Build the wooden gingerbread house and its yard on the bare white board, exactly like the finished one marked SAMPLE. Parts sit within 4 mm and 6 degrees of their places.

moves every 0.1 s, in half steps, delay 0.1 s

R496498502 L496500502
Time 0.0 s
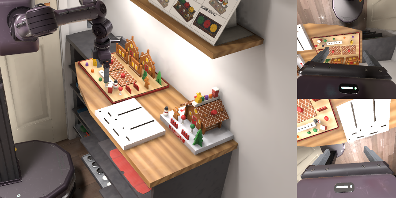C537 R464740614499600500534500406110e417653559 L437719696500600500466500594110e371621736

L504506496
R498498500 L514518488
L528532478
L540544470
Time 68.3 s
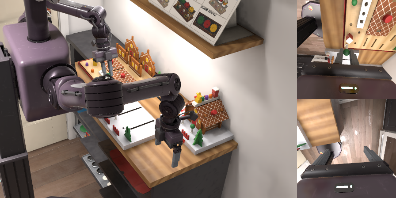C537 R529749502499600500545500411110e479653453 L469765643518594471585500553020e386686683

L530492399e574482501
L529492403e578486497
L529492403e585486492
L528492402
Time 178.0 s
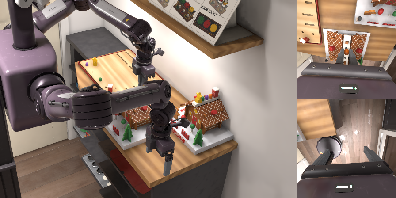C537 R521749492499600500547500412110e472653442 L507749602500600500554500416015e440660632

hold
hold
hold
L497498503
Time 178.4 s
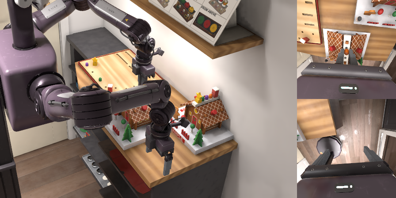C537 R521749492499600500547500412110e472653442 L507749602500600500554500416015e440660632

L496498504
hold
hold
hold
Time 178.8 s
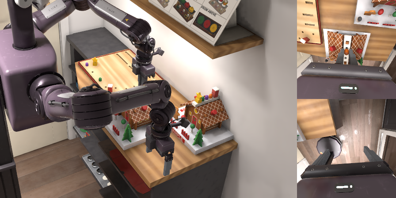C537 R521749493499600500547500412110e472653442 L507748603500600500554500416015e440660632

L497508500497502503500
L496516499496502504500
L497518500497500503500
L497516500
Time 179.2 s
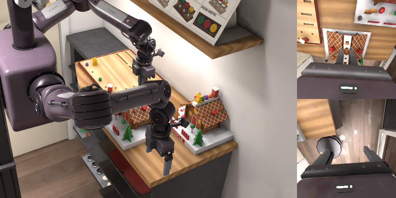C537 R521749492499600500547500412110e472653442 L507751602498600498553500415015e441662632

L496514501
L496514501
L496508501
hold
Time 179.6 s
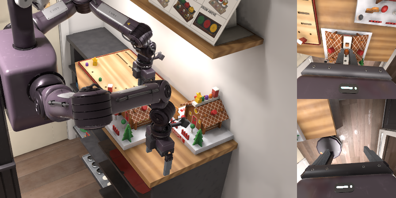C537 R521749492499600500547500412110e472653442 L507754603498600498553499415015e442663632

hold
L496502501499500501512
hold
hold
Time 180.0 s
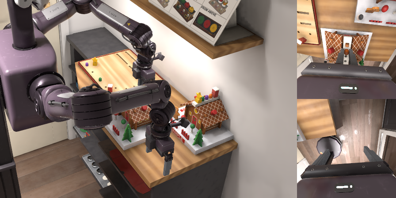C537 R521749492499600500547500412110e472653442 L507754602497600497553499415015e442663632

hold
L499500501
L497500503
L496496501
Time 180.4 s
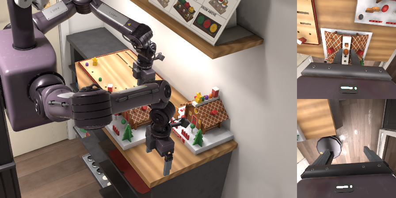C537 R521749492499600500547500412110e472653442 L507754602497600497553499415026e442663632

L493478504
L490458510501500499504
L476456532
L457466556e457468534
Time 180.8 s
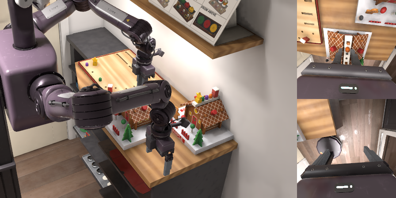C537 R521749492499600500547500412110e472653442 L505748606498600498553500415027e438660635

L444492577e449478548
L439516586e446498556
L439528586500500500500e447508555
L443526582
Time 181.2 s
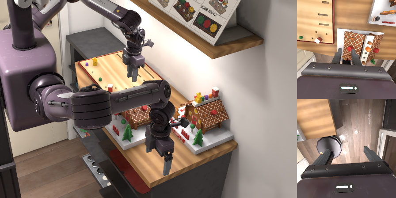C537 R521749493499600500547500412110e472653442 L492749624498600498553499415031e425657647

L443524579
L442526580501500499500
L440526582
L440526582
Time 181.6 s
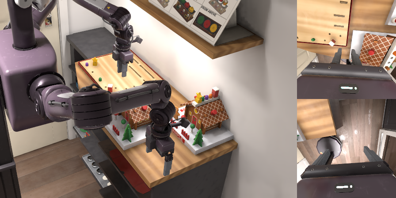C537 R521749492499600500547500412110e472653442 L480755641499600498553499415031e412660657

L443526582
L443526582501502499500
L443526579e446530528
L442526580e448536527
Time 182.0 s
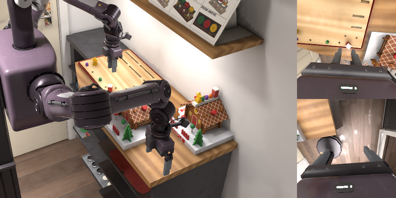C537 R521749493499600500547500412110e472653442 L468761659499600499552499415031e398665664

L442526580
L443526582e452532517
L443526582501500499500e455536514
L442526580e459530510
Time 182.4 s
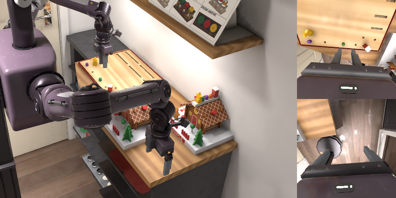C537 R521749493499600500547500412110e472653442 L456767678500600499552499415031e386673668

L443526579e463534508
L443526579
L443526579501500499500
L446526576e480526503
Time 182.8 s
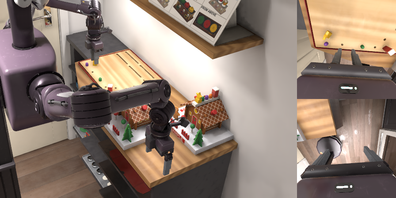C537 R521749493499600500547500412110e472653442 L443774696500600499552499415031e378679670

L453528566e492526503
L460532554e500526503
L472526539
L481518524
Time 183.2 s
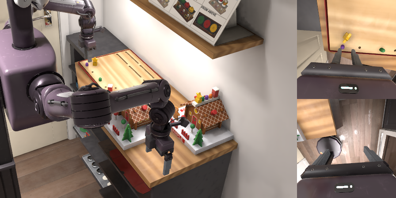C537 R521749493499600500547500412110e472653442 L434780708501600499552499415031e376685670

L491508508
hold
hold
hold
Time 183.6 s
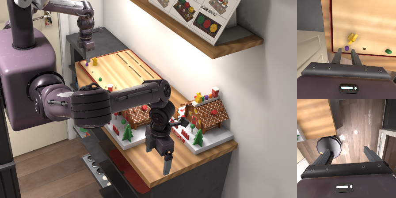C537 R521749493499600500547500412110e472653442 L433782709500600499552499415031e376685670

L499498499
hold
L500496497
hold
L500498497
hold
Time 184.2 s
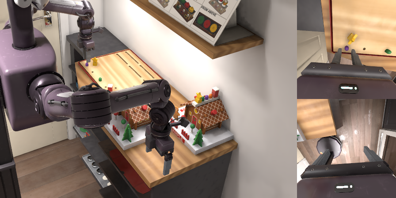C537 R521749493499600500547500412110e472653442 L434782709501600499552499415031e376685670

hold
L497516497501500499500
L497534494
L496536496501500499500e507522501
L499528499
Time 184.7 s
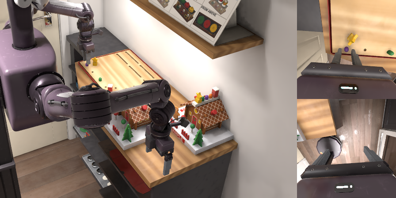C537 R521749493499600500547500412110e472653442 L434786709501600500552499415031e377688670

hold
L499502499
hold
L497498497500500500470
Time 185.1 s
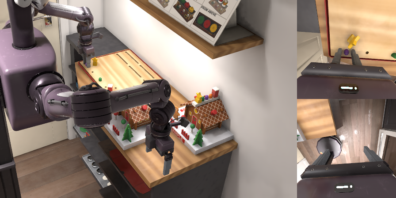C537 R521749493499600500547500412110e472653442 L434789709502600500552500415031e377689670

hold
hold
hold
hold
hold
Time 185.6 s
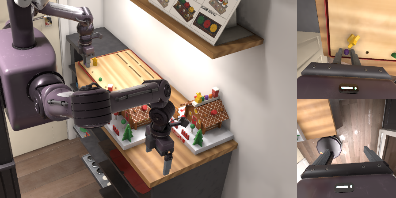C537 R521749493499600500547500412110e472653442 L433789709501600500552499415016e377689670

hold
hold
L499496499
L499486499
L501476496
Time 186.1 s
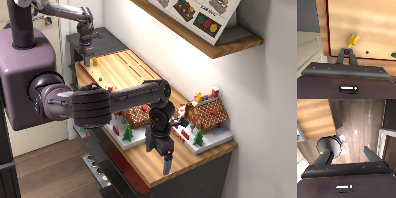C537 R521749493499600500547500412110e472653442 L433788709501600500552499415015e376688670

L510474482
L520474463
L534470441
L547466422
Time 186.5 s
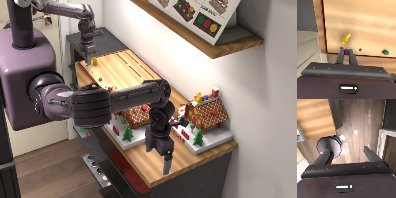C537 R521749493499600500547500412110e472653442 L438783702502600500552500415015e375687670

L553464414
L553464411
L551466413499498501500
L551466413e547480499
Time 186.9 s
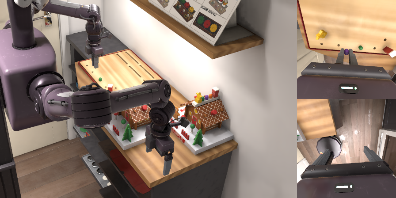C537 R521749493499600500547500412110e472653442 L450775683501600501553500415015e380685670

L551466413e552472496
L551464413e555468493
L551464413e561468490
L553464414e567462485
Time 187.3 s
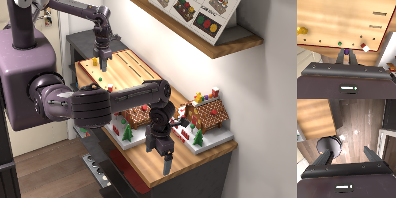C537 R521749493499600500547500412110e472653442 L462767663501600500553500415015e391678669

L553466414e568464481
L550466414e569462473
L550466414e574460466
L551464415e571466464
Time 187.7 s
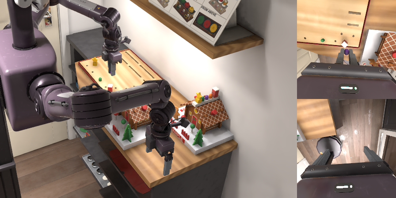C537 R521749493499600500547500412110e472653442 L474760644501600500553500415015e405669664

L551464415e571462455
L550466414499500501500e570464451
L551466415e570472448
L551466415e564468440
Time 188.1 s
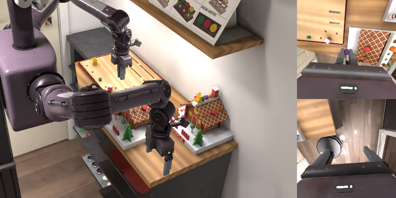C537 R521749492499600500547500412110e472653442 L486753625500600500553500415015e420662653

L551464415e560470435
L550466417e558484437
L544482422499498499500e554496444
L537498435
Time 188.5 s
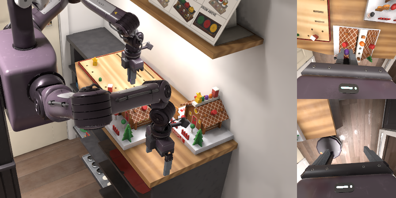C537 R521749492499600500547500412110e472653442 L498746607500600500554500416015e433657640

L527508453
L517512472
L507506487
hold
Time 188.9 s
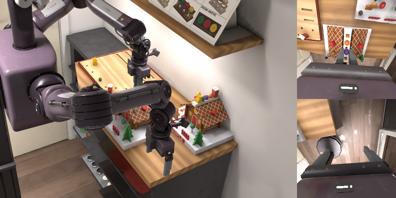C537 R521749493499600500547500412110e472653442 L503748599500600500554500416015e438659634

hold
hold
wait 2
L496500501
L494500503
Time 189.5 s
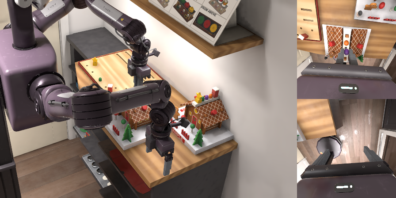C537 R521749492499600500547500412110e472653442 L503748599500600500554500416015e438659634

hold
hold
hold
L496508501497500503500
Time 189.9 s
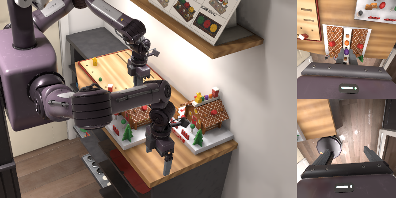C537 R521749493499600500547500412110e472653442 L502748600500600500554500416015e438659634

L496516501496500507500
L497518503
L497516503
L496516501
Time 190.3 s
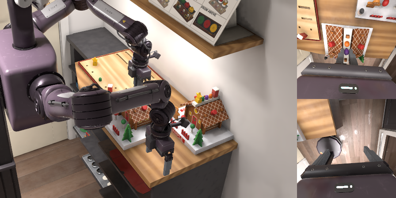C537 R521749493499600500547500412110e472653442 L502752600497600498554500416015e440661634

L496514501
L496508501
hold
hold
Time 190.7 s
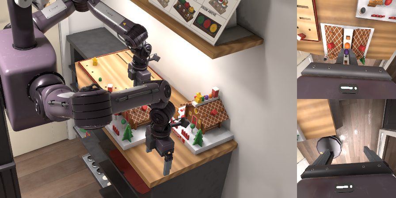C537 R521749492499600500547500412110e472653442 L502754600497600498554500416015e440662634

L497500500500500500512
hold
hold
hold
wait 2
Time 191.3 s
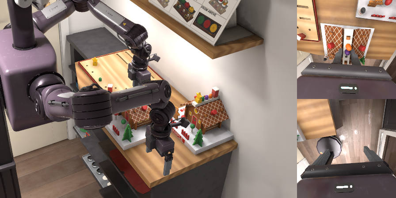C537 R521749493499600500547500412110e472653442 L502754600497600498554500416027e440662634

L496488501
L494466506
L484454521500500500504
L467460546e462460518
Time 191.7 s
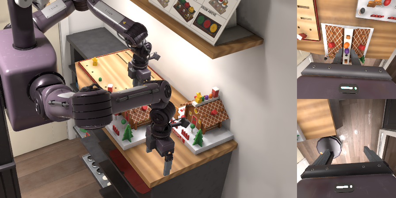C537 R521749492499600500547500412110e472653442 L502750601497600498554500416027e438659635

L456482566e452468534
L450512575e453494546
L449534576501500499500e457518556
L449540576
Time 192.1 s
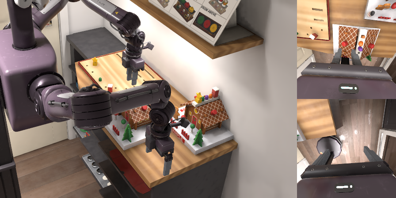C537 R521749493499600500547500412110e472653442 L492749615497600498554500416031e426657646

L450540575
L450540575501502499500
L450540575
L450540575
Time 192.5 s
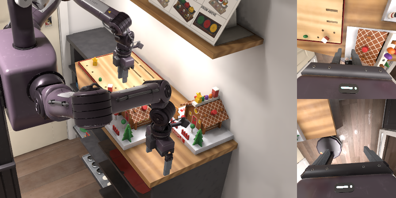C537 R521749493499600500547500412110e472653442 L482758632498600499553500415031e415661656

L450540575
L450540575500500497500e447544538
L452540576e446548536
L450540578501500499500e448544529
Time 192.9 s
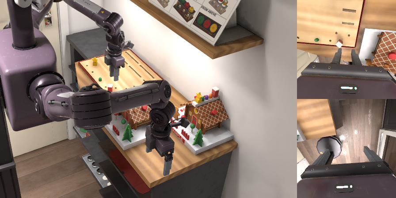C537 R521749493499600500547500412110e472653442 L471767648499600499553499415031e403669664

L450540575e450540524
L450540572501502499500e453536518
L454536568e457534514
L460532562e467530510
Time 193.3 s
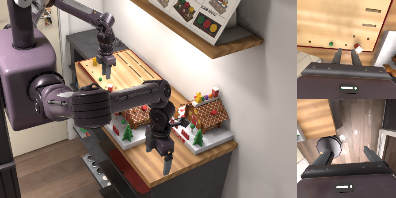C537 R521749493499600500547500412110e472653442 L461776665500600499552499415031e392678669

L469526548e480520506
L477518531
L486508517
hold
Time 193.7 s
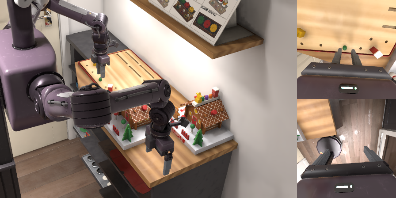C537 R521749493499600500547500412110e472653442 L455782674500600499552499415031e387681670

hold
L499498499
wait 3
L500498497
hold
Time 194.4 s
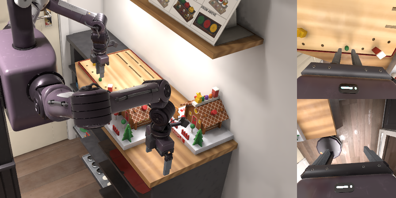C537 R521749493499600500547500412110e472653442 L455782675500600500552500415031e387681670

hold
hold
L496516499501500499500
L496534499e503524503
L496536499501498499500e506526503
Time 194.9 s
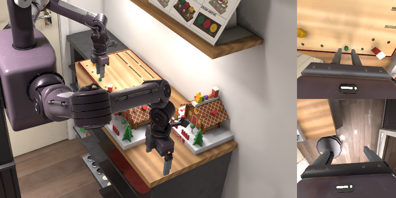C537 R521749493499600500547500412110e472653442 L455784674501600500552500415031e388683670

L497528500e507516501
L499514501
hold
L499498499
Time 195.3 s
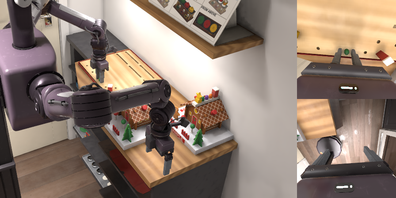C537 R521749493499600500547500412110e472653442 L455789675501600501553500415031e388685670

L497498497500500500470
hold
hold
hold
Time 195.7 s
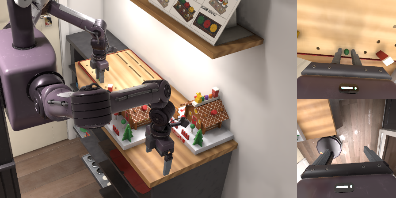C537 R521749493499600500547500412110e472653442 L454789674501600501553500415027e388685670

hold
hold
hold
L499488499
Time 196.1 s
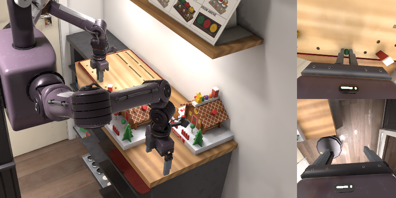C537 R521749493499600500547500412110e472653442 L454789674501600501553500415015e388685670

L500476497
L506468486
L513466470
L527458448
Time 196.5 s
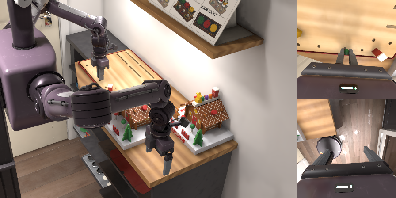C537 R521749493499600500547500412110e472653442 L456783671501600501553500415015e388683670

L539448428
L541444420
L541446420e554472486
L543452418e557470483
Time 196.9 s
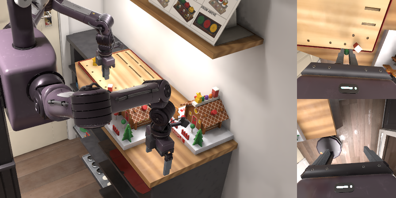C537 R521749493499600500547500412110e472653442 L466772655501600501553500415015e396678668

L543456415e564462476
L543456415e567462471
L546454415e568460464
L544456417497498500500e565458458
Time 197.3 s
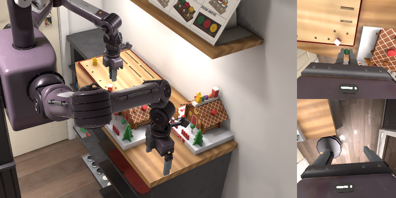C537 R521749493499600500547500412110e472653442 L476762636501600501553500415015e410670662

L544456417e564460454
L543456415e563460447
L543456418e558462442
L544454417e557460435
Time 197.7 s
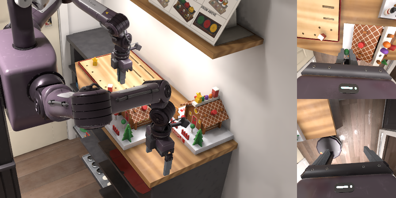C537 R521749492499600500547500412110e472653442 L486752617501600500554500416015e423661651

L543456415499500501500e554462430
L539474425e550480437
L531496438
L521508456
